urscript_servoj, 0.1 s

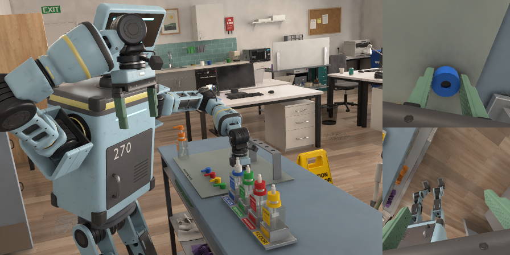R joints 146 50 -96 101 -55 111 -124, 361 -269 1335, 0 0 -100, 0 -100 0, 110. L joints 81 78 -98 114 -105 67 -96, 339 414 876, 0 -1 -100, 71 -71 0, 37. Torso joints 505. Base. Camera 886 -922 1515, -49 84 -25, 87 48 -9
servoj([2.5437, 0.8707, -1.6817, 1.7600, -0.9586, 1.9451, -2.1595]) # right
rq_move(0) # right
servoj([1.4115, 1.3637, -1.7093, 1.9924, -1.8371, 1.1714, -1.6693]) # left
rq_move(169) # left
set_torso([0.505])
set_base([0.000, 0.000, 0.0000])

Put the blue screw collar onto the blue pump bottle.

servoj([1.4330, 1.3870, -1.6772, 2.0245, -1.8119, 1.2186, -1.5339]) # left
rq_move(191) # left
set_base([0.000, 0.000, -0.0001])
